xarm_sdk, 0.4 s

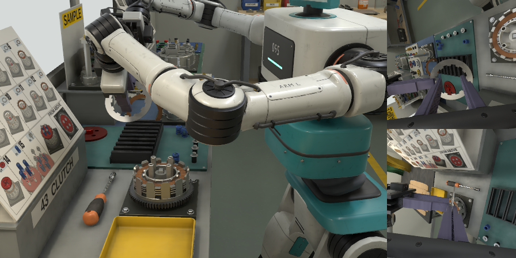R 470 -147 236, 14 69 -71, -14 -69 -71, 1. L 481 -94 211, -14 -69 -71, 14 70 -70, 47. Base. Camera 484 970 549, -14 -92 -37, -99 15 0
right.set_servo_cartesian([469.9, -147.3, 236.2, -134.9, 0.1, -11.6])
right.set_gripper_position(9)
left.set_servo_cartesian([481.2, -94.3, 211.5, -135.3, 0.1, 168.7])
left.set_gripper_position(311)
base.move(0.0, 0.0, 0.0)

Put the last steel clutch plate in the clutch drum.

right.set_servo_cartesian([469.5, -146.9, 236.3, -134.9, 0.1, -11.5])
right.set_gripper_position(0)
left.set_servo_cartesian([479.6, -103.2, 203.4, -135.0, 0.4, 168.3])
left.set_gripper_position(404)
